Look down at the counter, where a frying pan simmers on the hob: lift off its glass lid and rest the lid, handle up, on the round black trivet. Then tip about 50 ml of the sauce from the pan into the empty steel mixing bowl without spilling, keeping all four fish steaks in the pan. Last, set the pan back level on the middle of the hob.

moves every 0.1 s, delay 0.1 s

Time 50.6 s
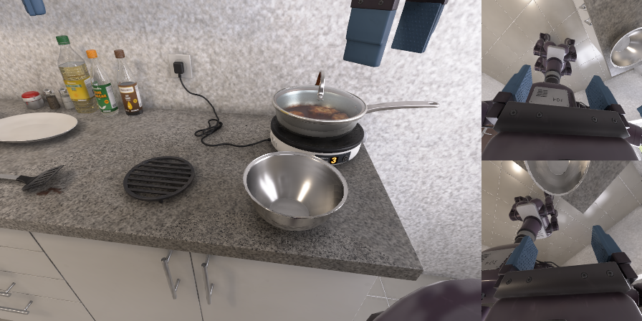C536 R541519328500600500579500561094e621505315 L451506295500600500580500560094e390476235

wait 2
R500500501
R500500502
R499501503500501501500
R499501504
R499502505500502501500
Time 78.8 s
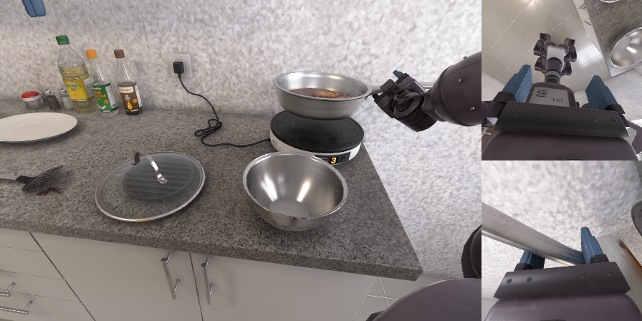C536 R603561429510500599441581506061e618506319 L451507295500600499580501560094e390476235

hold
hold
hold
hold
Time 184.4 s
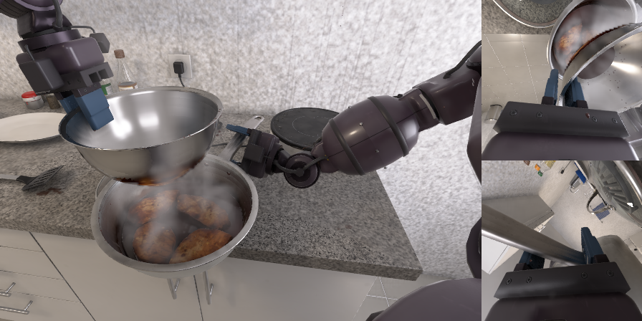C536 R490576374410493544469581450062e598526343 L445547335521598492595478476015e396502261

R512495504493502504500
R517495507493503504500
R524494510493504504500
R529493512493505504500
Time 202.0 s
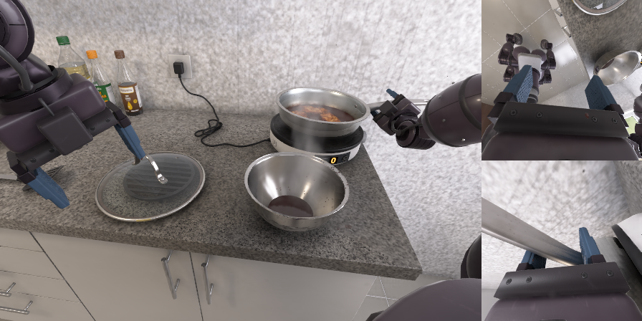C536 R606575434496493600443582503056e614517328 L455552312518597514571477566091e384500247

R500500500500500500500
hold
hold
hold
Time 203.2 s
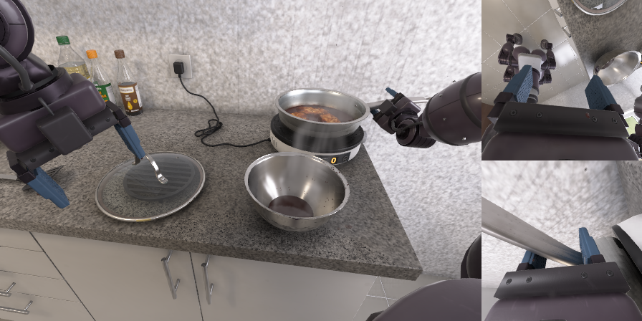C536 R606574434495493600447584504056e615516328 L456552312518597514571477566091e384499247

hold
hold
R500501499
hold
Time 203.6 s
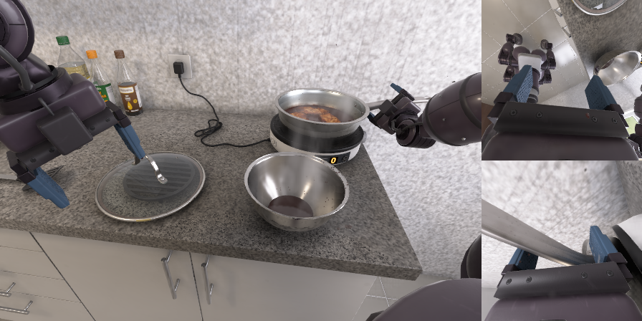C536 R606574435495493600445584504088e615517328 L455552312518597514571477566091e384499247

R500503496499500502500
R499507491499500503503
R499508482499500503500
R500505474500500502505
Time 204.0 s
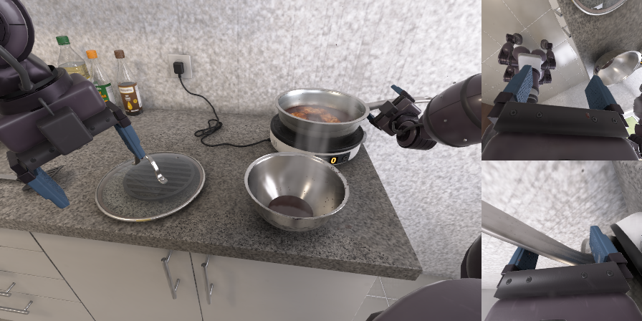C536 R606575433495493600443582503088e615516327 L455552312518597514571477566091e384499247

R501501467
R501498464500500500506 L500500500
R500489464
R499477466
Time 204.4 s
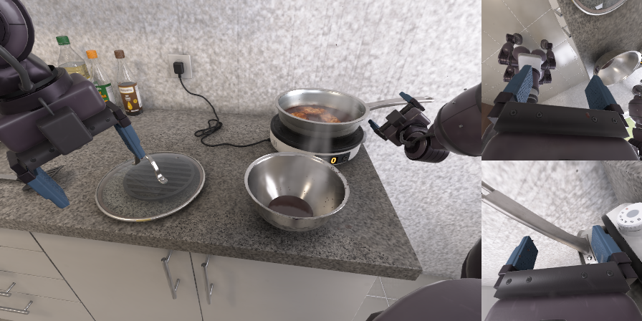C536 R606576421496493600442581503094e617511323 L455552312518597514571477566091e384499247

R499468470
R498466476
R498472484
R498481490
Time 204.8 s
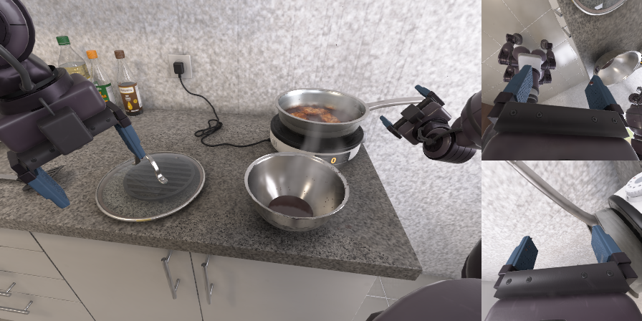C536 R606566408496494600442581503094e620499313 L455552313518597514571477566091e384500247

R499490495
hold
hold
hold
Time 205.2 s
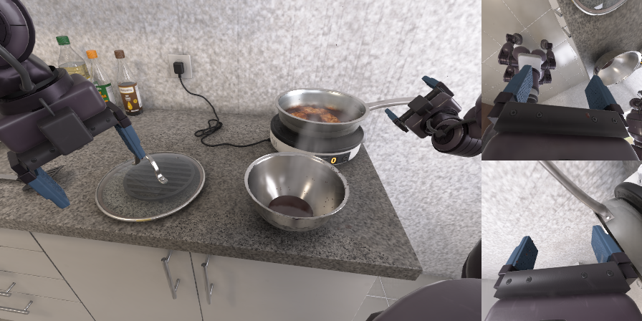C536 R605561405496494600442581503094e620494309 L456553313518597514571477566091e384500247

hold
hold
hold
hold
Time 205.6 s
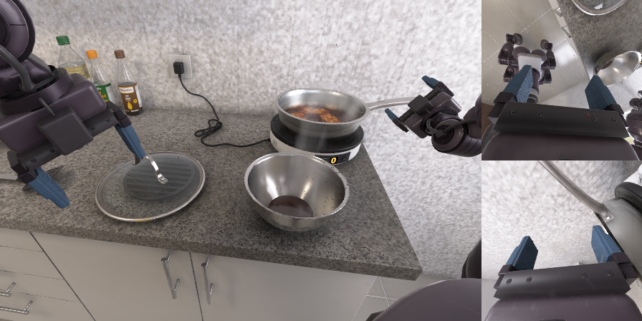C536 R605561405496493600442581503094e620495309 L456552313518597514571477566091e384500247

hold
hold
hold
hold
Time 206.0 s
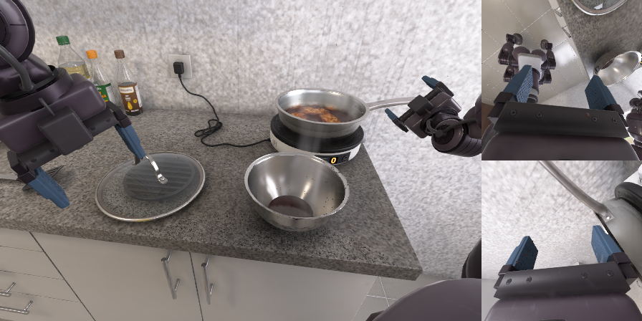C536 R605561405496493600442581503094e620495309 L456552313518597514571477566091e384500247

hold
hold
hold
hold
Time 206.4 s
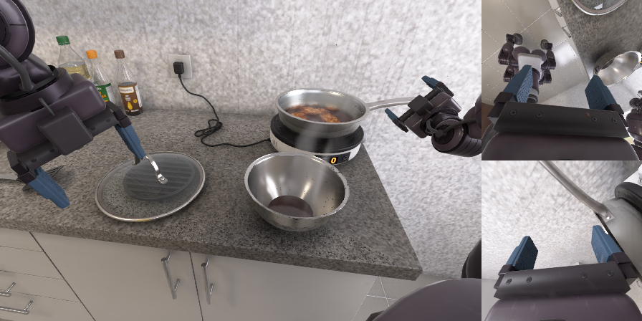C536 R605561405496493600442581503094e620495309 L455552313518597514571477566091e384500247

hold
hold
hold
hold
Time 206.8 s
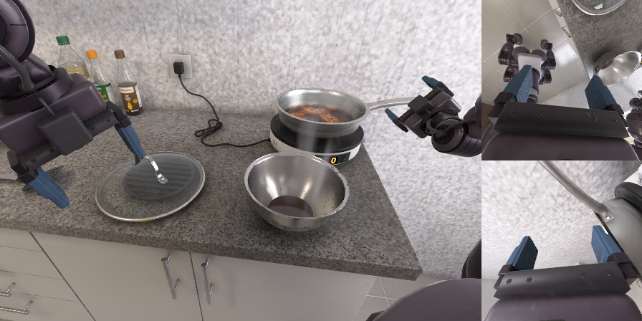C536 R605561405496493600442581503094e620495309 L455552313518597514571477566091e384500247

done
